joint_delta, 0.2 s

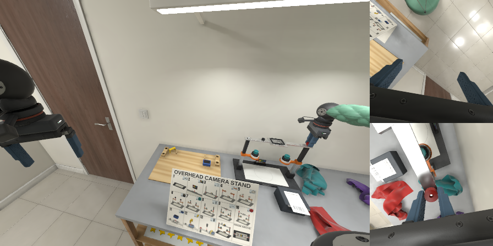R joints 45 105 -60 93 99 -76 119, 479 -905 326, -1 -2 -100, 78 -63 0, 25. L joints 107 65 -82 136 -68 100 -106, 500 252 538, 0 0 -100, 0 100 0, 110. Torso joints 864. Base. Camera 146 -31 798, 83 -25 -50, -29 -96 0

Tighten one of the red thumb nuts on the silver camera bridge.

R493501506501500499776475 L500501500500500500500500 B500500500
